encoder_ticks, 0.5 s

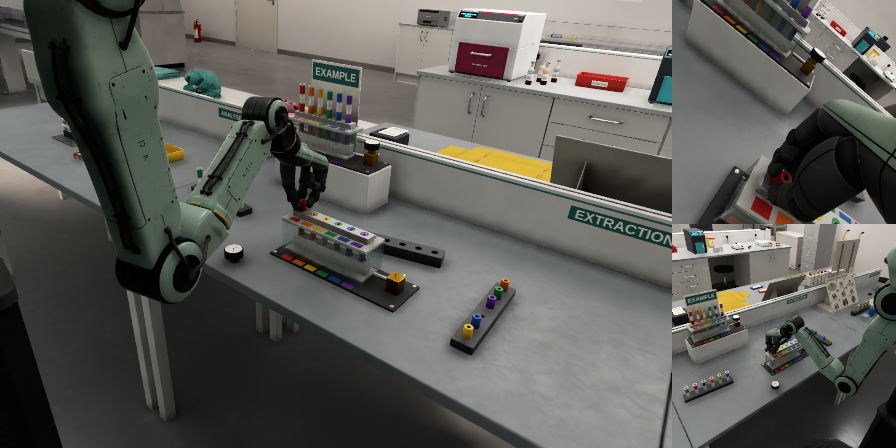R joints -24 2 122 -8 -86 11, 531 191 134, 4 1 -100, 98 19 5, 6, tips 19 41 148, 31 64 149, 7 70 149, -13 52 67. Torso joints 705. Base. Camera -93 -591 587, 61 65 -45, 74 -66 5
1772,2074,3441,1954,1070,2169,6,19,41,148,31,64,149,7,70,149,-13,52,67,705,0,0,2048

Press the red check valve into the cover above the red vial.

1773,2082,3450,1954,1053,2166,28,19,33,148,31,80,149,8,79,150,-13,51,74,705,0,0,2048
